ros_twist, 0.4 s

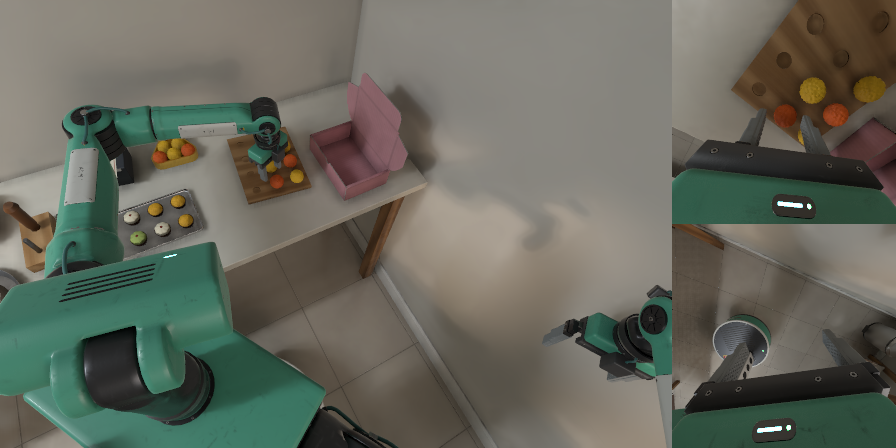R 448 -530 1122, 0 0 -100, 0 -100 0, 110. L 616 285 916, 0 0 -100, 100 -8 0, 51. Base. Camera 79 -161 1785, 48 19 -86, 50 -86 9

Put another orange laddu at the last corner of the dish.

right_twist: {linear: {x: 0.000, y: 0.000, z: 0.000}, angular: {x: 0.00, y: 0.00, z: 0.00}}
right_gripper: {position: 0.110}
left_twist: {linear: {x: 0.005, y: -0.029, z: 0.000}, angular: {x: 0.00, y: -0.01, z: -0.02}}
left_gripper: {position: 0.051}
cmd_vel: {linear: {x: 0.000, y: 0.000}, angular: {z: 0.000}}
